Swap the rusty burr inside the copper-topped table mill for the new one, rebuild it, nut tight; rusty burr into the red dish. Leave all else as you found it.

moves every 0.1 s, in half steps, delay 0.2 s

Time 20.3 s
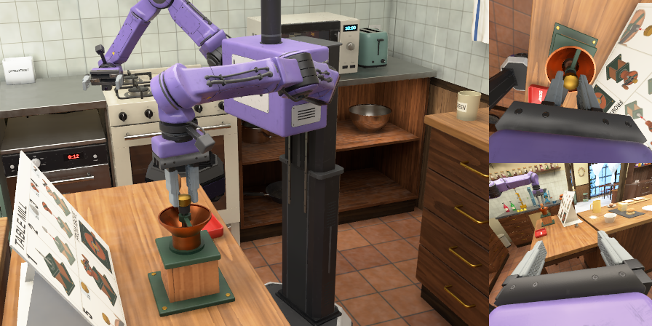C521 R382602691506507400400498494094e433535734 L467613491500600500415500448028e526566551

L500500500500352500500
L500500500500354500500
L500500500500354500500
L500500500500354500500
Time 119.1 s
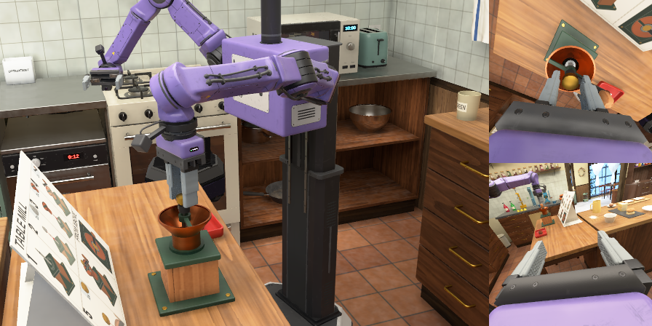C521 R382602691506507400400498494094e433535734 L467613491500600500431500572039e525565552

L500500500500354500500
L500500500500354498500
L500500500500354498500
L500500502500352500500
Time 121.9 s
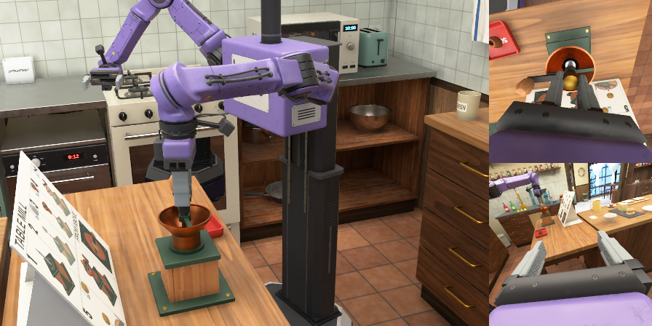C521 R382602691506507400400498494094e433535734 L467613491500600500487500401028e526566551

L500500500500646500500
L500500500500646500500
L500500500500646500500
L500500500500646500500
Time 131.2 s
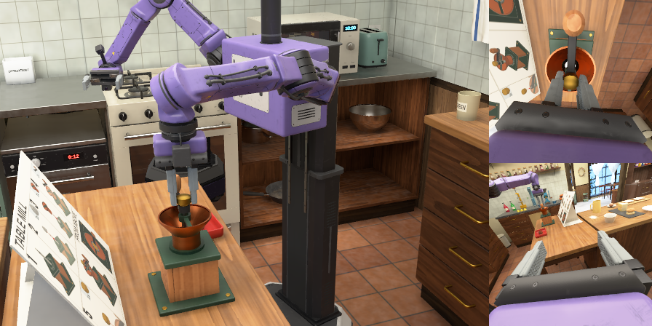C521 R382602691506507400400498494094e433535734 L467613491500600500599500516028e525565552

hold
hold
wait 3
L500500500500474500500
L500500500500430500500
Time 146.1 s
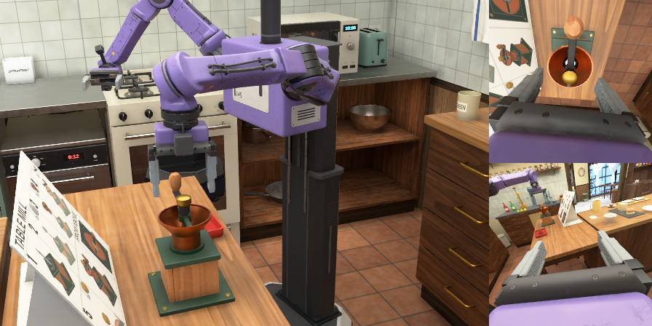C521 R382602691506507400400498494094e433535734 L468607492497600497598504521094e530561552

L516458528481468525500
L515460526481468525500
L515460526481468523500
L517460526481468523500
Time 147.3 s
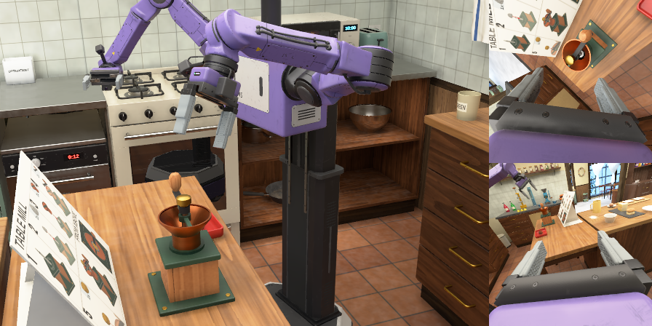C521 R382602691506507400400498494094e433535734 L475586504472586457567550555094e568564551

hold
hold
hold
hold
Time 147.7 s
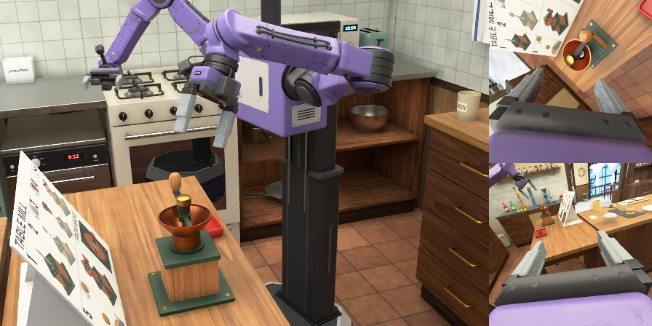C521 R382602691506507400400498494094e433535734 L475586504472586457566550556094e568564551

hold
hold
hold
hold
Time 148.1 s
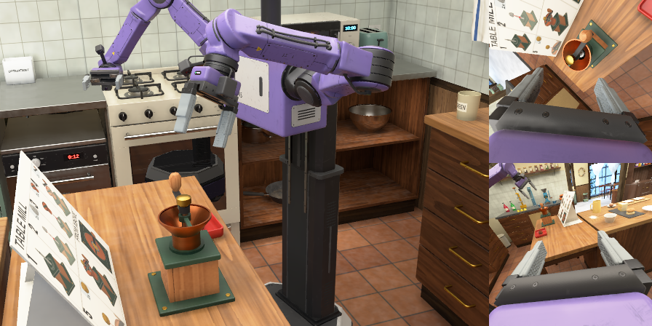C521 R382602691506507400400498494094e433535734 L475586504472586457567550556094e568564551

hold
hold
hold
hold
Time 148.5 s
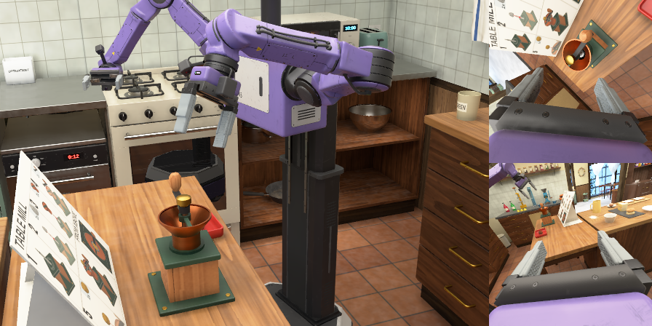C521 R382602691506507400400498494094e433535734 L475586504472586457567550556094e568564551

done
